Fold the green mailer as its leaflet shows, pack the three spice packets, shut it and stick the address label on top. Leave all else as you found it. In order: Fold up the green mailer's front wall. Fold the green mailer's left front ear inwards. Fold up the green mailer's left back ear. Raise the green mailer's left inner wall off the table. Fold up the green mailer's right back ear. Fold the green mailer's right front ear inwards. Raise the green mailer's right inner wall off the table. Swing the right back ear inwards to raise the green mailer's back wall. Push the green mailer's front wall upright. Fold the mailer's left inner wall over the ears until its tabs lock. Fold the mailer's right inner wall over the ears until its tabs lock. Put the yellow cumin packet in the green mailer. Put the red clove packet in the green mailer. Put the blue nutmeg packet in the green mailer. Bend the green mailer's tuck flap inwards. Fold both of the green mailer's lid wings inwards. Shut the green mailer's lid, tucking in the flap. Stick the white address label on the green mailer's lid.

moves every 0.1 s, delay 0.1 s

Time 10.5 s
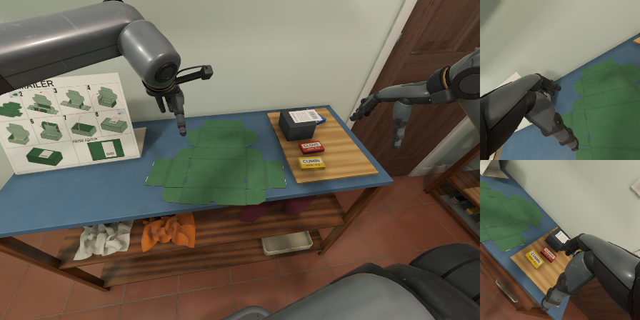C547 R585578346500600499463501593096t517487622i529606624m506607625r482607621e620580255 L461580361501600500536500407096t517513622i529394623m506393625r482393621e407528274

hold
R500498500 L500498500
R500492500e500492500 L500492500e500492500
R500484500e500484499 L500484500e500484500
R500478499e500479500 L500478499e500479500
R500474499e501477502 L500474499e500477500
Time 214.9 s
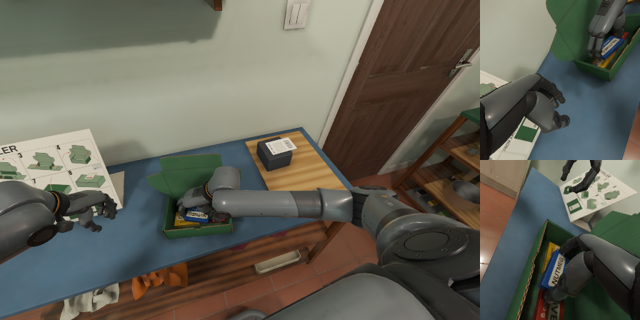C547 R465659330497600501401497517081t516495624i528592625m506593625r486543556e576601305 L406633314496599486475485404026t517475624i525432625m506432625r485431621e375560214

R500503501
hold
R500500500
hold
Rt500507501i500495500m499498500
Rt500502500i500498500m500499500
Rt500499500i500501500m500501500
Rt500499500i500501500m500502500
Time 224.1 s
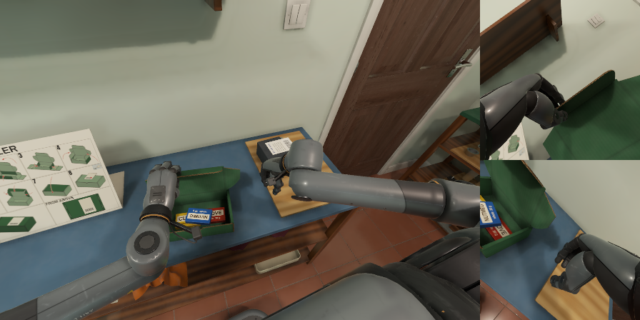C547 R527635342506599487458514590027t517525623i525568625m506568624r487540567e615573284 L455610335493569572507572431015t516468623i525437625m506436625r486438621e387591231

L466479482482500498500i501495500r499493500e474457480
L457485492481500498500e476450480
R500500500 L456491502479500496500r500498500e482449486
R498499502500501501500 L461495509477500494500e488452495
R485488508498506504500 L473502516476501492500e494464509
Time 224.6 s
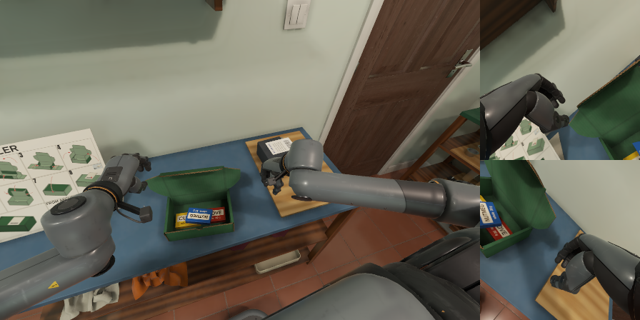C547 R527634343505599488458514590027t517525623i525568625m506568624r487540567e615573285 L435603331498591541509541409026t516474623i525432625m506432625r486432621e376566223

R471476513497512508500 L485508521476502490500e499477522
R463470516496514510500 L491512526476502488500e503485532
R462470517496514510500 L493514527477502488500e506488536
R461473516496514509500 L496520526477502488500e510497539
R462480514496514509500 L499527523479502489500e513504539
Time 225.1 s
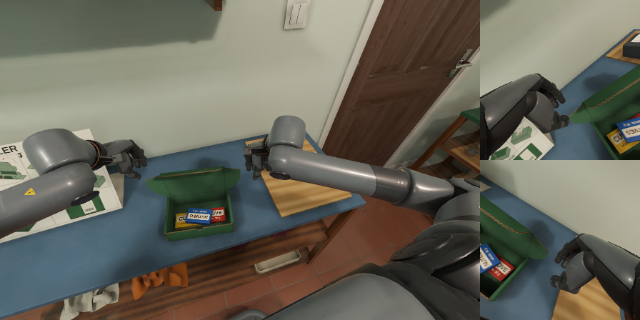C547 R508620350486597482479515597027t517525623i525568625m506568624r487540567e603584297 L430610343519598498508497400026t516474623i525432625m506432625r486432621e379558240

R470506509498510507500 L504537513487501493500
R479530503499504503500 L506541504495500497500
R489526498500501501500 L505528498
L502509498500500500500
L500500499
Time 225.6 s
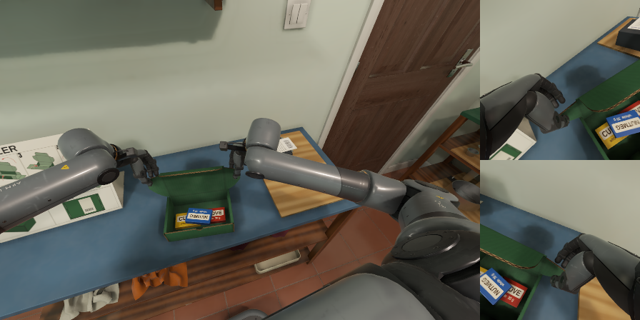C547 R498626352478596481487517598027t517525623i525568625m506568624r487540567e594591301 L433625346525596486506484402026t516474623i525432625m506432625r486432621e382564247

R501500500
hold
hold
R501501500502498500500t500504500i500495500m500495500 L499501494502497500500t501496501i500505500m500506500r500505500
R503501500503495500500 L498501488503495500500
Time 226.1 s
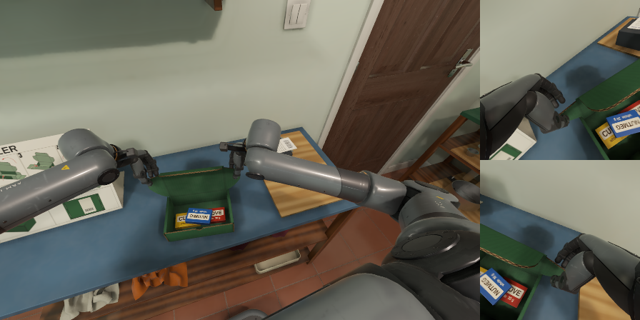C547 R498627353478596482486515598025t517526623i525567625m506567625r487540567e595591300 L432625345526596487508485401024t516474623i525433625m506433625r486433621e382564246

Ri500495500m500495500 L499501490t500495500i499505500m500506500r500505500
R501500500t500503501i500495500m500495500 L500500497501499500500t500494500i499506500m500506500r500505500
Ri500495500m500495500 Lt500494500m500506500r500505500
Rt500503500i500495500m500495500 Lt500495500i499506500m500506500r500505500
R500500500t500505500i499495500m500495500 Lt500494500i499506500m500506500r500505500
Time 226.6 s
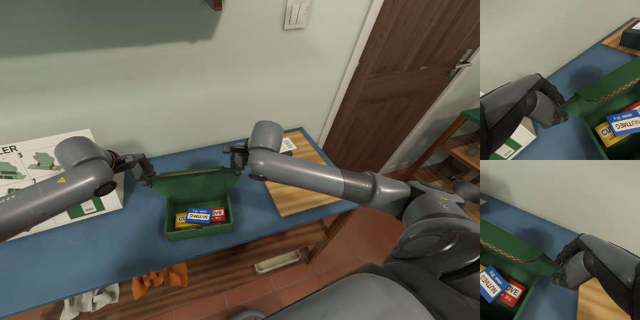C547 R499627353479596483483514598012t517531624i525559625m506559625r487540567e596591299 L432626343526596490511487401007t517465624i525441625m506443625r486441621e381564243

R500499498500501500500t500506500i499495500m500495500 L501499498500499500500t500494500i499506500m500506500r500505500
R501500496498509500500i499494500m500495500 L501499496498491500500t500494499i499506499m500505499r500505500
R501500494496517500500t500505500m500495500 L501500494495483499500t500497499i500502499m500502499r501508500
R500501493494521500500t500506500m500499500 L501500493494479498500t501493497i500503498m500503497
R500501493493522500500t500504499i500498499m500498499r500500499 L502500493494478498500t502488496i500504498m500504497e502500505
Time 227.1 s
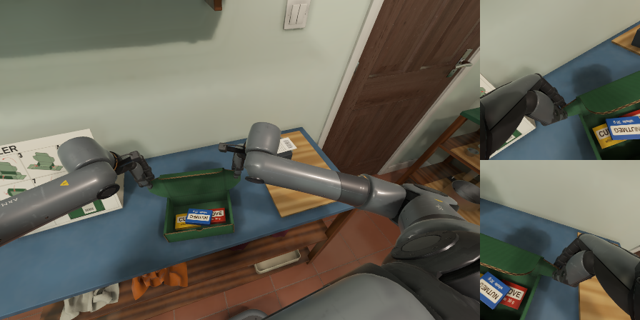C547 R499627351475595482503519598001t517536625i524553625m506554626r487540567e593594300 L432625341529595490531481407001t516463624i524447624m506445626r487450621e381565243

R499501492493523501500t501508497i500497498m500496497r500500498 L503500493494477498500m500505497
R499501492494523501500t502511496i500495498m500492496r500500497 L504500494494478497500m500506497
R498501492494522502500r500500497e486510501 L505500494495478496500m500507497
R497501492494522502500i500497499r500500497 L506500494495478496500
R496501492494522503500r500500497 L507500494495478496500
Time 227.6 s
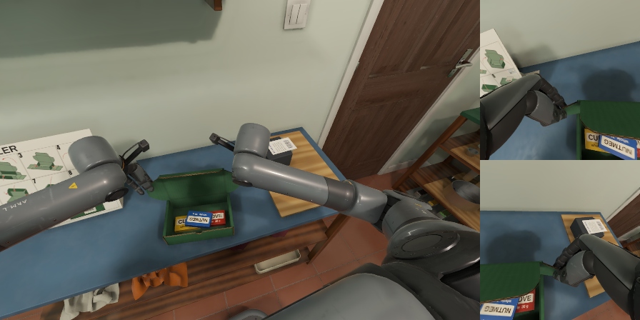C547 R498627347465592484542530586000t516537624i524551624m506555625r487540563e586600300 L433626338538592495565470430000t515462624i524447624m506444625r487452621e382567245

R495502492494522504500m500493497r500500497 L508501495496478495500
R494502493494523505500 L508501495497478494500
R494502492495523505500t503511496r500500497e488508499 L508501494497478494500
R494503491498522505500e495503500 L509503493499478494500
R495504490501522506500e496507495 L509504492502478493500
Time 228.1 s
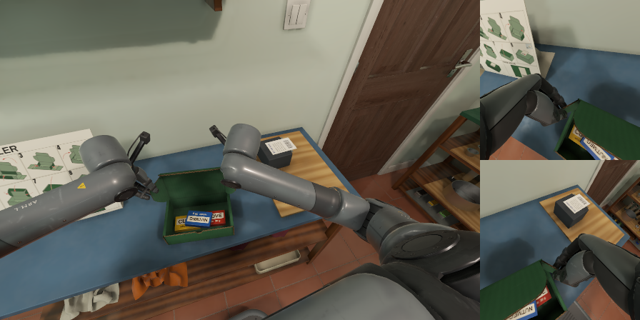C547 R496627344453588495570541559000t517536624i524552624m506553624r487540559e579605299 L437626335546588508584460463000t516463624i524447624m506445625r487452621e384571247

R494505489502522508500m500496498r500501498e493513488 L509504492504478493500e499509493
R494506490502522509500e491516484 L509505492505478492500e500510493
R493506491502522509500e488519479 L509506493506478491500e501512491
R494507491504521509500r500501499e490518477 L509507493507480492500
R496510488510514508500e503514474 L507509489512486495500t503485495i500502499m500505498
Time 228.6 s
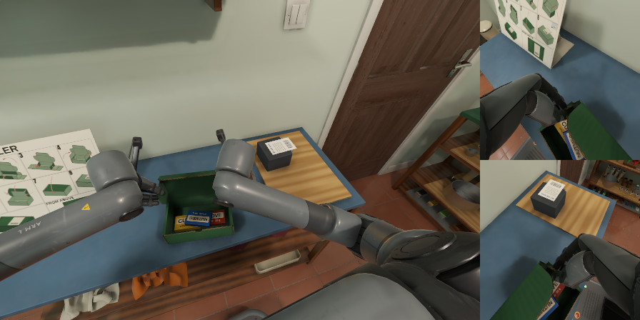C547 R493628339444580521581549531003t517533624i524551624m506554624r487541557e574614290 L441627332548580536587451493003t516466625i524447624m506445625r487452621e383576243

R499513484517506506500e513512467 L505513485517494499500e498522468
R501516483520501505500i500499500m500496500r500501500e517512459 L504515483520499501500e502532458
R502519483521500504500e518510453 L504518482521500501500e508537452
R502521484522500504500e518506451 L504520483522500501500e514538448
R501523485522499504500e517502452 L504522485523501502500e520537446
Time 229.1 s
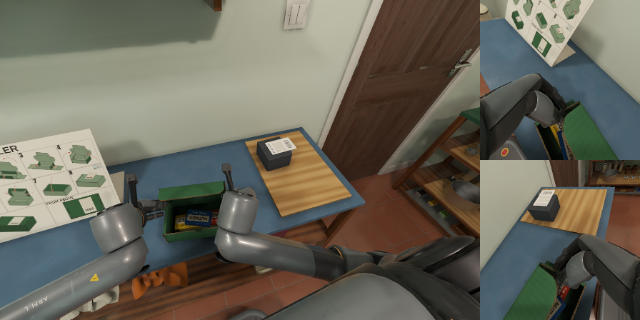C547 R494635331439559553579541545004t516533624i524551624m506555625r486543557e582619270 L443634324544560567589459479004t516466624i524447624m506444625r487452621e386592222

R501525486522499504500e514500454 L504523487523501502500e525534447
R501524488520499503500m500494497e507500453 L504522488520501502500e527528453
R500517493512498502500e502500466 L503515492512502501500e519517469
L502507497e507506488
R499504500 L501502501501501499500e501501497
